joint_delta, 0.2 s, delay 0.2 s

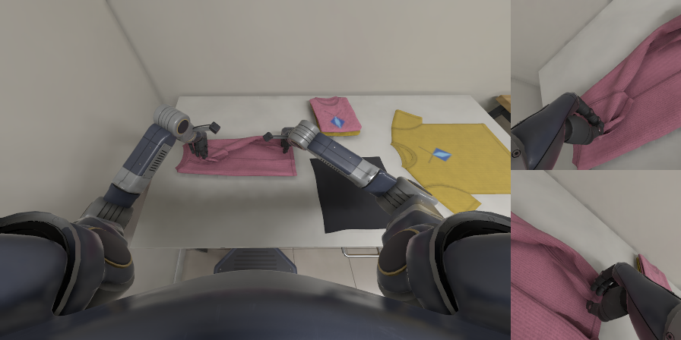R joints 40 52 -86 92 23 -70 53, 545 -125 822, 0 0 -100, 100 1 0, 18, tips 15 31 125, 21 65 126, 4 63 126, -13 64 121, -28 65 109. L joints 48 46 -69 97 35 -92 31, 488 202 853, -28 -1 -96, -96 0 28, 0, tips 15 -41 125, 21 -47 125, 8 -50 127, -13 -47 121, -27 -49 109. Torso joints 563. Base. Head 0 60. Camera 100 0 1407, 50 0 -87, 0 -100 0

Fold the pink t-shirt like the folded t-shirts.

R500500500500500500500483t500509500i500491500m500491500r500492500l500492500 Lt505464481i497518491m496513493r500500500l500500500 E500499
